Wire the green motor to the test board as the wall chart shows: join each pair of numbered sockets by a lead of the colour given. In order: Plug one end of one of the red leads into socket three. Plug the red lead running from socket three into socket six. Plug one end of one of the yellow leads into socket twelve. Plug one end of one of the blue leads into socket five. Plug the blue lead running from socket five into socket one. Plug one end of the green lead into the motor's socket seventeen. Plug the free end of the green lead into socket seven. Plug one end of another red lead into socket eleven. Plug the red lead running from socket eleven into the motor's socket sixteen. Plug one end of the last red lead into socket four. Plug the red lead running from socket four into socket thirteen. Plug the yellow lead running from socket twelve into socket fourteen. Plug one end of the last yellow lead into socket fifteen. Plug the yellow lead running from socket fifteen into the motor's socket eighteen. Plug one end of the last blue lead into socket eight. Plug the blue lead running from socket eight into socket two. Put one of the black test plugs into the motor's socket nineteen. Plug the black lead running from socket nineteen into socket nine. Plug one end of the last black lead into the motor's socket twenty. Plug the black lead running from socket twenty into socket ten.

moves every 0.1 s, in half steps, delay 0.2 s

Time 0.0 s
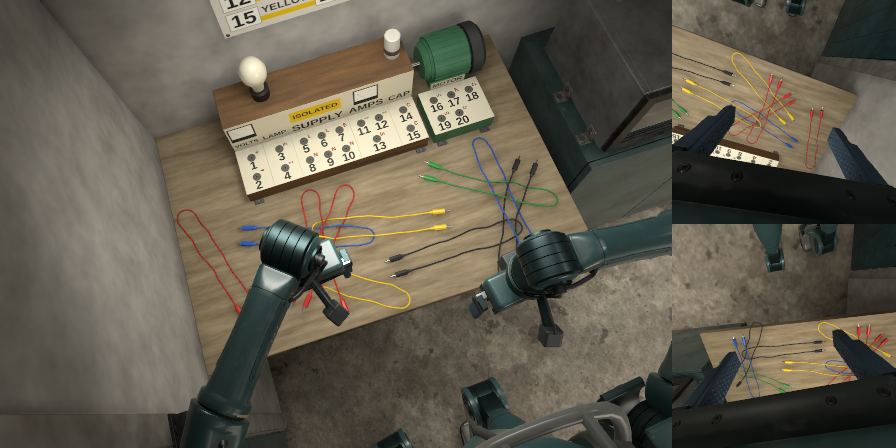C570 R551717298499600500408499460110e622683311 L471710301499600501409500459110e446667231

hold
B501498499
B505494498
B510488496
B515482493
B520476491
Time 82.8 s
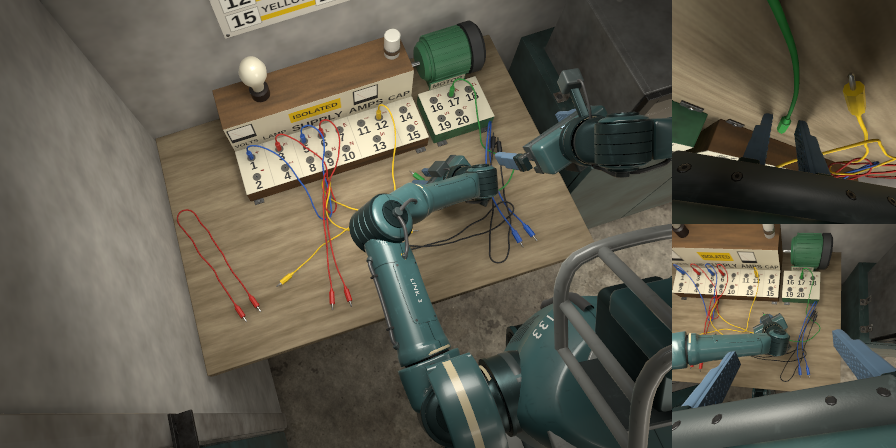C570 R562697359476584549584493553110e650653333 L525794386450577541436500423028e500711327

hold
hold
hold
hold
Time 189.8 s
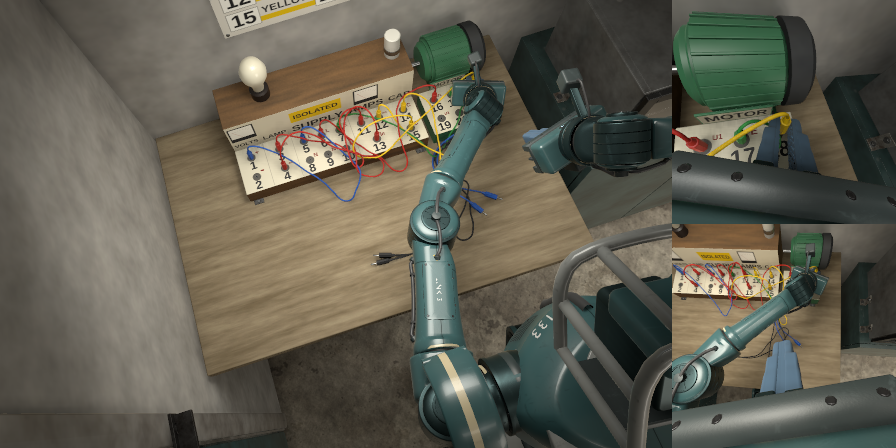C570 R561698359476584549584493553000e650654333 L557775440506565576600500492011e524728330

L490506503
L490508503
L498510501
L500514500
L500520500
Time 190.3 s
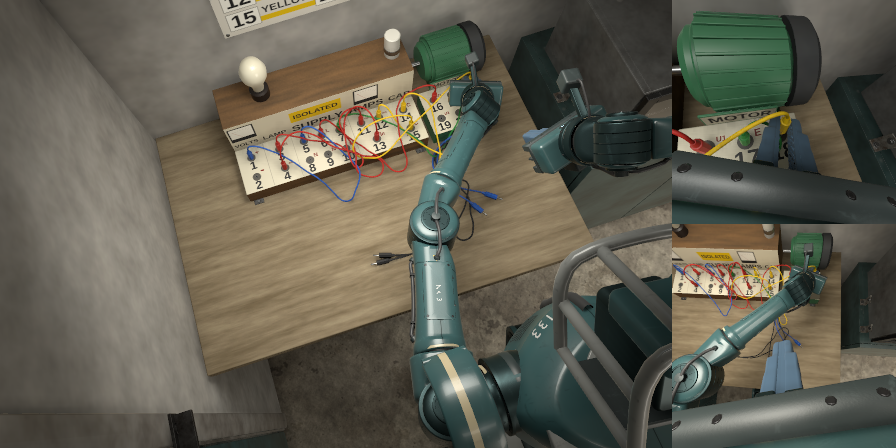C570 R561698359476584549584493553000e650654333 L556776440506565576600500492011e524728330

hold
hold
hold
L498504501498500501500
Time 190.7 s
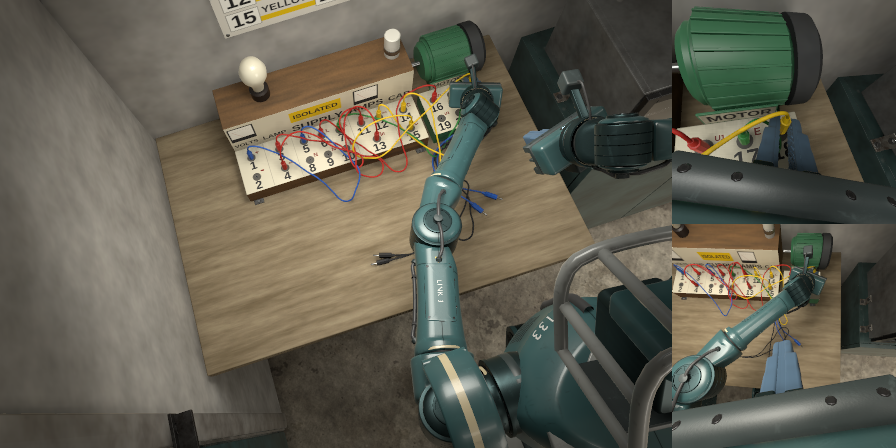C570 R562697358476584549584493553000e650654333 L556777440507564577600500492011e525729330

L500492500
L500488500
L499492498
L501502497
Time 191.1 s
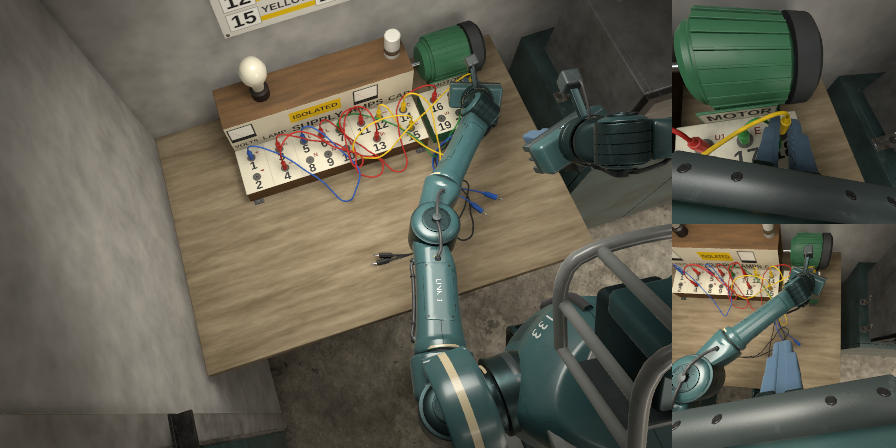C570 R561698359476584549584493553000e650654333 L556777440506565576600500492011e524729330

L499508498
L500516500
L500518500
L499514498
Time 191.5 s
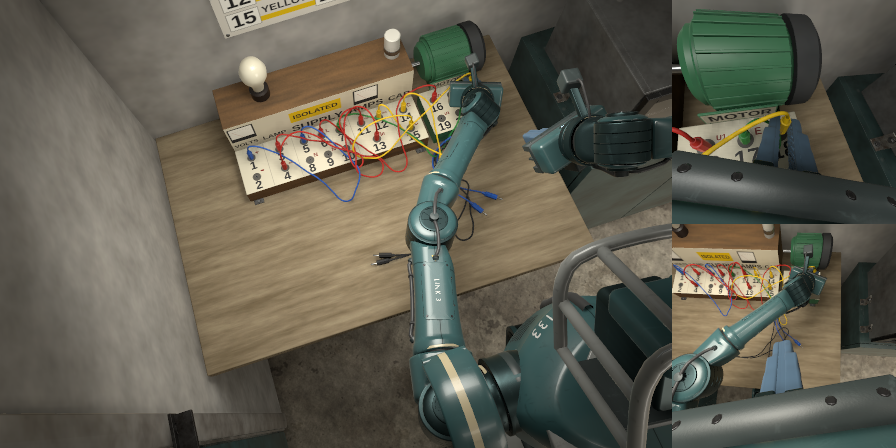C570 R561697359476584549584493553000e650654333 L556776440506564576600500492011e523728330

L499510498
hold
hold
L500502500498500501510
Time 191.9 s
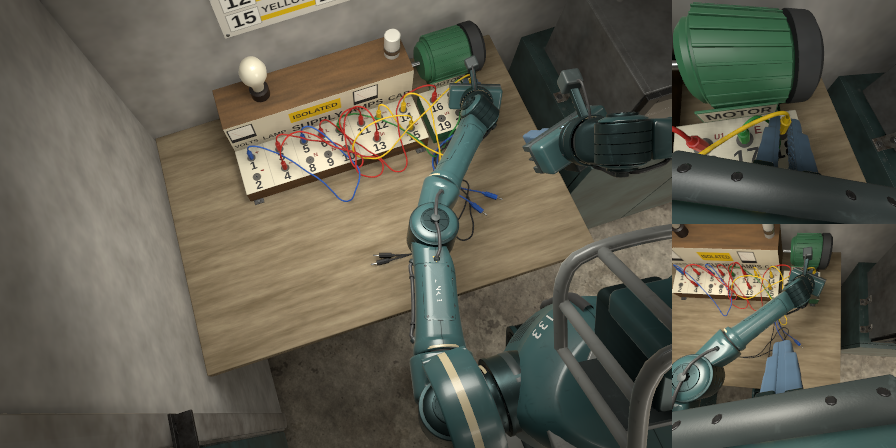C570 R562697359476584549584493553000e650654333 L556778440506564577600500492011e523730330

L500500500498500501509
hold
hold
hold
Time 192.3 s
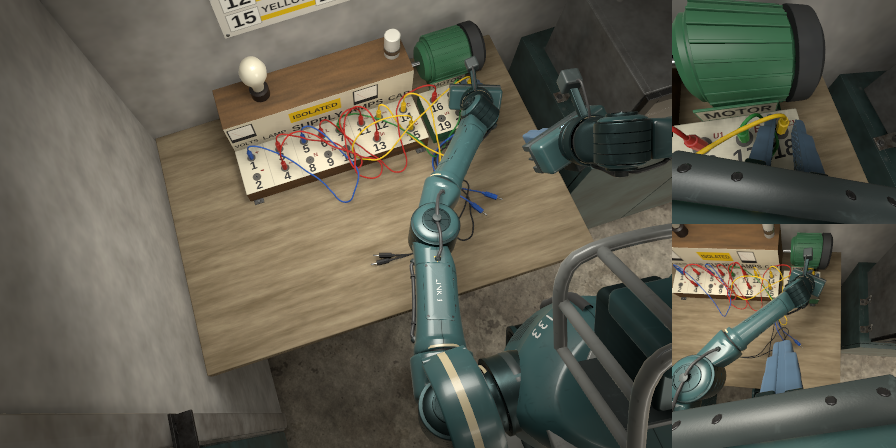C570 R561698359476584549584493553000e650654333 L556779440506564576600500492020e524730330

hold
hold
L497494499499500498500
L496490498499500498480
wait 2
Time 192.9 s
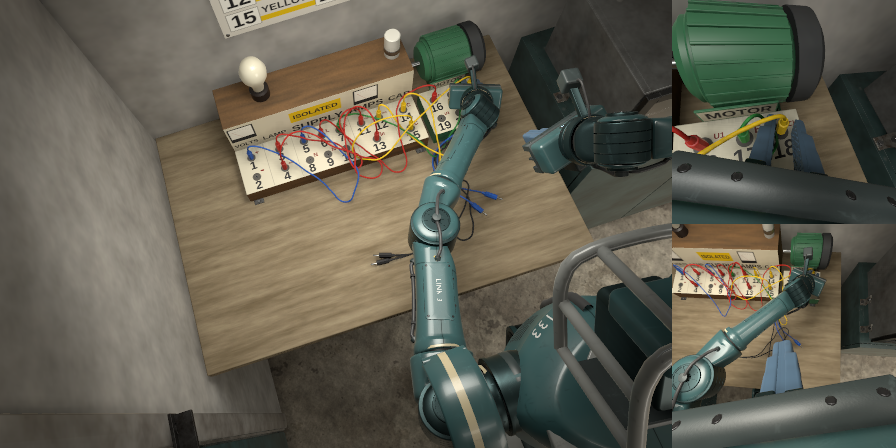C570 R562698359476584549584493553000e650654333 L556778440507565576600500492020e524729330

hold
L500502500
L499512498497498499500
L497526499
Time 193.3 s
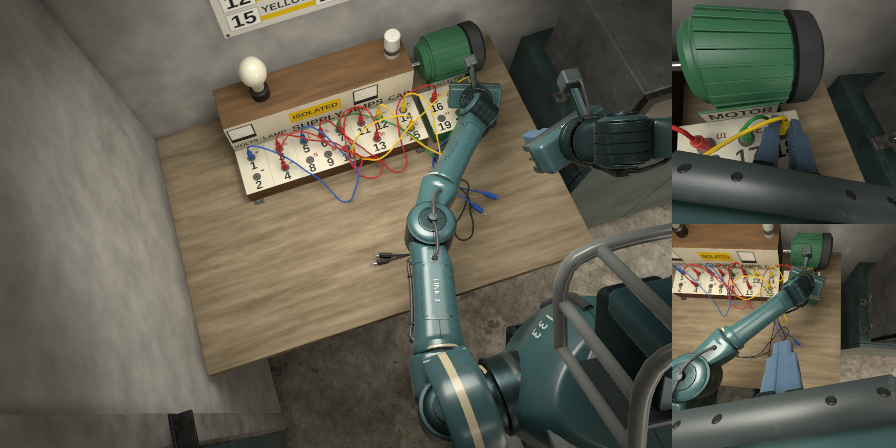C570 R562697359476584549584493553000e650654333 L555777440507565576600499492011e522729330

L497536499494498501500
L495542499
L495536499498498501500
L493532495502498499500
